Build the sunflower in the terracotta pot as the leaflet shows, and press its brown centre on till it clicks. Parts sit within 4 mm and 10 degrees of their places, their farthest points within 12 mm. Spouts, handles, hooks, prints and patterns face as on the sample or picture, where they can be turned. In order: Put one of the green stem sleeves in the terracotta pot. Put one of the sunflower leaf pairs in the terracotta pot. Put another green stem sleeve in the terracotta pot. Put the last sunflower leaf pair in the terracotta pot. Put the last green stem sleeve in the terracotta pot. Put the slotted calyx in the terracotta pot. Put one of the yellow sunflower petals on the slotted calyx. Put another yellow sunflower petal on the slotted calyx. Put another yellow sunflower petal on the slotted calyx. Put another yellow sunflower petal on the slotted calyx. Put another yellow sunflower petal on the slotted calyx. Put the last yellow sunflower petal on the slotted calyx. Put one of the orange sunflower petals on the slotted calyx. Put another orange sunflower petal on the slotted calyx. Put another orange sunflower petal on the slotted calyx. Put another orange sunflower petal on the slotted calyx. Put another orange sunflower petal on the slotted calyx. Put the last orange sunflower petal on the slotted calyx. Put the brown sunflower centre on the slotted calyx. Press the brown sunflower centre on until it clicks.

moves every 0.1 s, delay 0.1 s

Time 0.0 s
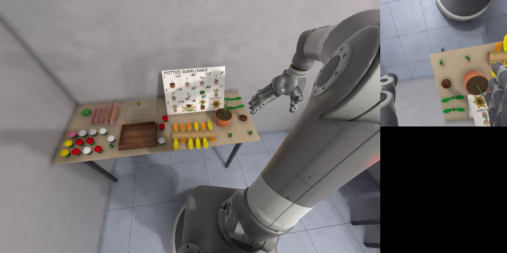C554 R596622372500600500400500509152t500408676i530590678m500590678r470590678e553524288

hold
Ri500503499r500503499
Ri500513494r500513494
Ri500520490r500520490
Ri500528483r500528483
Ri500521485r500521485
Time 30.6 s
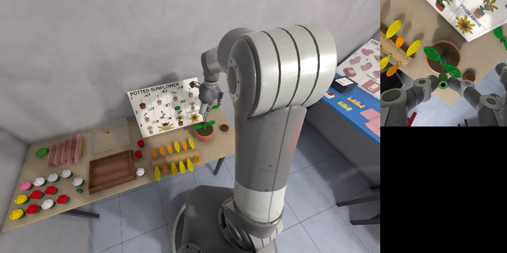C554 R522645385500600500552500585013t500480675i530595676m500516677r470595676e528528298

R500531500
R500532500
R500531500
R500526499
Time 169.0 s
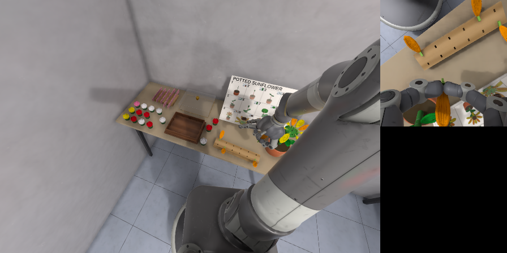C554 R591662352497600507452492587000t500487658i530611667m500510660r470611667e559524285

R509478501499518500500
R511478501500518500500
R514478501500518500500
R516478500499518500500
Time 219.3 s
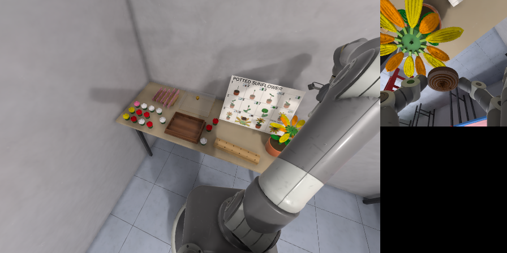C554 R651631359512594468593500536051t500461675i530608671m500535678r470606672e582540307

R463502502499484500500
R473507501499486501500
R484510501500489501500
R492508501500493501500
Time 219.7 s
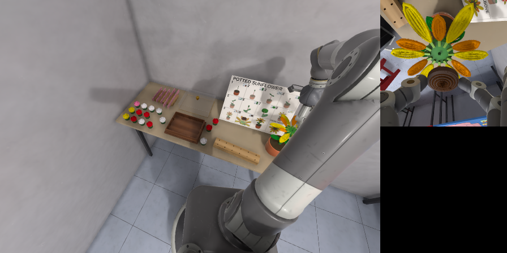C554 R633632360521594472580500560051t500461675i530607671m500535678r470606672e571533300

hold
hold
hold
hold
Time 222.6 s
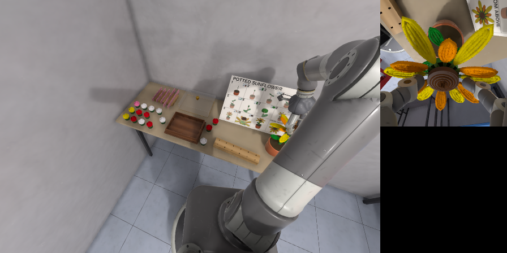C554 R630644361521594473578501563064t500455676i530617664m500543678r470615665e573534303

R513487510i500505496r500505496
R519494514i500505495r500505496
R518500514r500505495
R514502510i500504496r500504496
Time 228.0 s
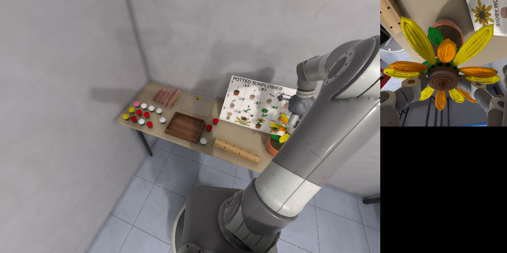C554 R630645361522594473578500563050t500461676i530604672m500534677r470602673e572534303

Ri500496502r500496502
Ri500499501r500496502
Ri500499500
R500500500
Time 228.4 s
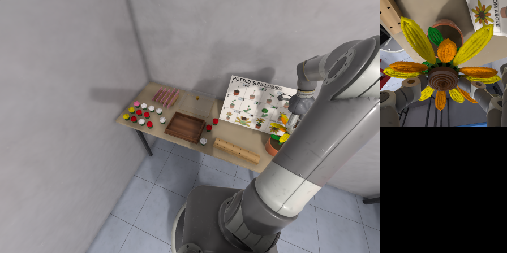C554 R630645361522594473578500563050t500461676i530602674m500534677r470598675e572534303

Ri500502499r500498501
Ri500498500
Ri500498501
R500500500i500500499r500499500
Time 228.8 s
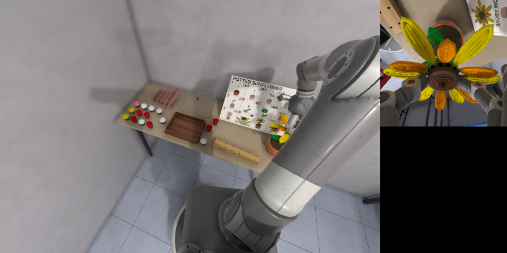C554 R630645361522594473578500563050t500461676i530603673m500534677r470596676e572534303

Ri500497501
hold
Ri500495502
hold
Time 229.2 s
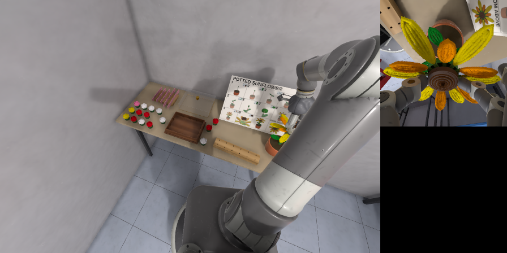C554 R630645361522594473578500563050t500461676i530598675m500534677r470595676e572534303

Rt500507499i500499500m500490498
Rt500499500i500502499m500499500
Rt500498500m500501500
Rt500498500m500503500
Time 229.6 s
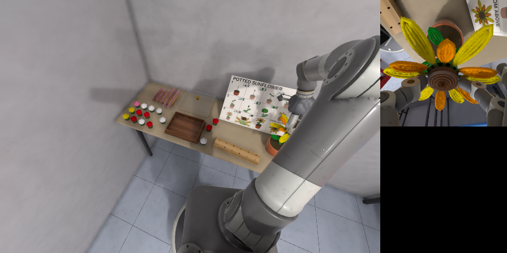C554 R630645361522594473578500563051t500460676i530596675m500535678r470595676e572534303

Rt500497500m500504500
Rt500492500i500508496m500508500r500508496
Rt500488500i500515491m500510500r500518490
Rt500488500i500516490m500510500r500520488
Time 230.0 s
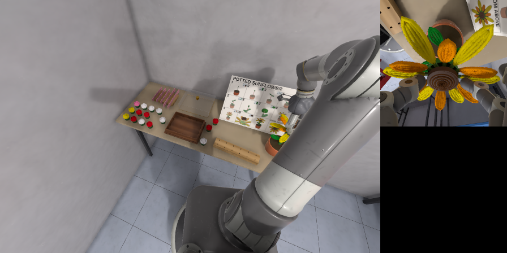C554 R630645361522594473578500563063t500455676i530602673m500541678r470599674e572534303

Rt500491499i500515490m500507500r500518488
Rt500498500i500511492m500503500r500513490
R500499500t500502500i500509493r500509493
R500498500t500504500i500506495
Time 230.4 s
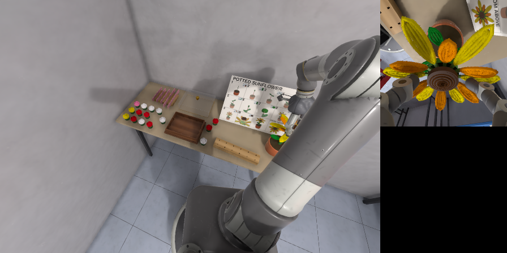C554 R630645361522594473578500563079t500446676i530619661m500549678r470620660e572534303

R500493500m500499500r500503498
R500484500t500502500r500501499
R499475500502500502500i500501499
R498469502504500504500r500501499
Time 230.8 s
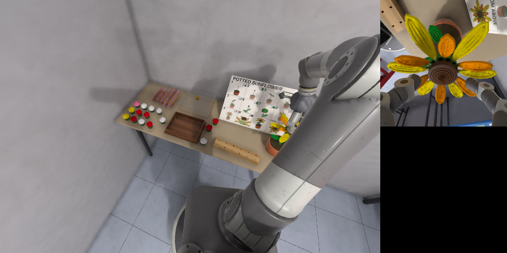C554 R630640361521594473578500563076t500449676i530624657m500548678r470623658e571533302

R497469504507500506500
R495475506510500508500
R495481506512500510500
R495483507513500510500
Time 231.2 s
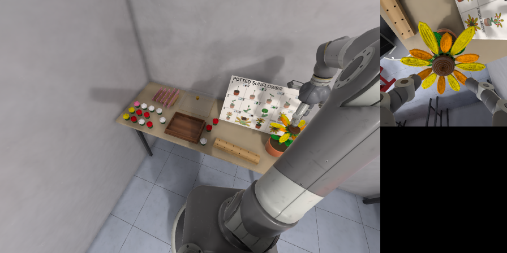C554 R628628363512598485578500563075t500449676i530624657m500548678r470623658e569530295

R496486506511500508500
R496489504508500506500
R498494503505500504500
hold
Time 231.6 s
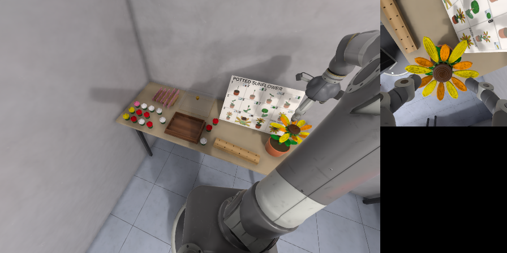C554 R626623366502600499577499563075t500449676i530624657m500548678r470624658e569528290

R500499500
hold
hold
hold
R500501500
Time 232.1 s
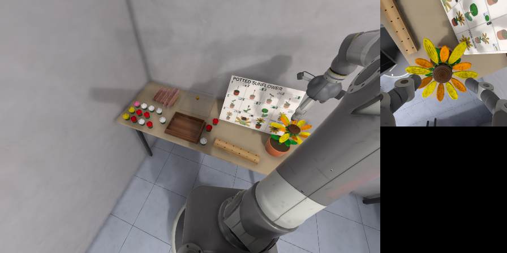C554 R626622366500600501577500563075t500449676i530624657m500548678r470624658e569528289

R500501499
hold
hold
hold
R500507506
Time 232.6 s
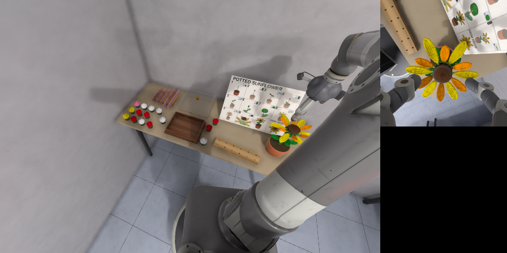C554 R626622366500600501577500563075t500449676i530624657m500548678r470624658e569528289

R499514513500501500500
R495523520
R491528523500501500500
R488531525500501500500
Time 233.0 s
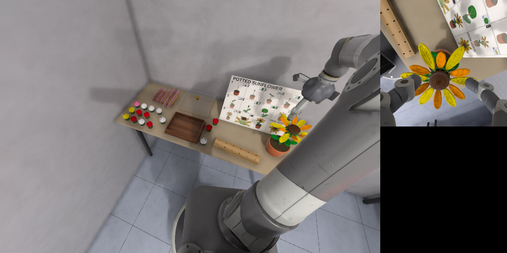C554 R626626370500600500578500562075t500449676i530624657m500548678r470624658e571530293

R490532525500502500500
R498530521500502500500
R506526514501503500500
R506522506
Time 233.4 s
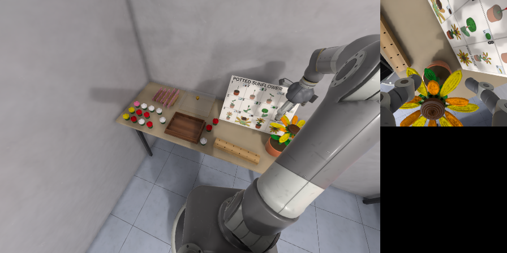C554 R622640380500600499579501561075t500449676i530624657m500548678r470624658e576535303

R503517501
R499509499500497499500
R496503498500495499500
R495500498500494500500
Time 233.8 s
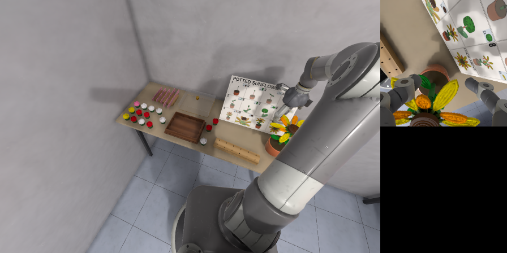C554 R623649383500600500580500560075t500449676i530624657m500548678r470624658e578538306

R495499498500493500500
R495499498500493500500
R495500498500494500500
R497500498
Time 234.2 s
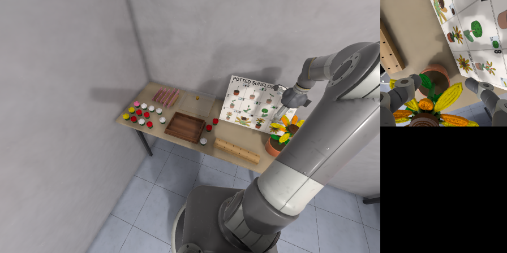C554 R621649382500600500573500568075t500449676i530624657m500548678r470624658e577537305

R499500499500499500500
hold
R500500500
hold
